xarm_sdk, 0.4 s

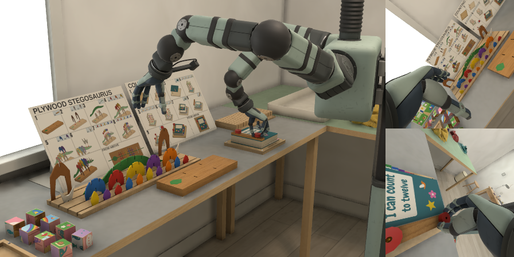R 400 -283 70, -1 1 -100, -94 -35 1, 21, tips 14 20 105, 21 54 105, 5 53 105, -8 36 47. L 531 372 325, -1 1 -100, -91 41 1, 81, tips 13 10 103, 18 -89 104, 3 -89 105, -11 -90 102. Base. Camera -111 1612 694, 37 -88 -30, -92 -39 0
right.set_servo_cartesian([400.5, -282.9, 70.1, 179.7, 0.6, -69.8])
right.set_gripper_position(220)
right.move_thumb(13.6, 19.9, 104.8)
right.move_index(20.6, 53.8, 105.3)
right.move_middle(5.2, 53.0, 105.4)
right.move_ring(-8.3, 36.2, 46.5)
left.set_servo_cartesian([530.6, 371.8, 325.0, 179.6, 0.2, -114.1])
left.set_gripper_position(850)
left.move_thumb(12.6, 10.3, 103.3)
left.move_index(17.7, -89.0, 104.3)
left.move_middle(3.4, -89.5, 105.3)
left.move_ring(-10.6, -90.1, 102.1)
base.move(0.0, 0.0, 0.0)

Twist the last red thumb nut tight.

right.set_servo_cartesian([400.9, -282.7, 73.0, 180.1, 0.4, -28.7])
right.set_gripper_position(277)
right.move_thumb(12.8, 17.2, 104.9)
right.move_index(20.4, 57.3, 105.4)
right.move_middle(5.2, 57.0, 105.5)
right.move_ring(-8.2, 35.8, 46.9)
left.set_servo_cartesian([530.2, 372.6, 324.9, 179.6, 0.2, -114.1])
base.move(0.0, 0.1, 0.0)
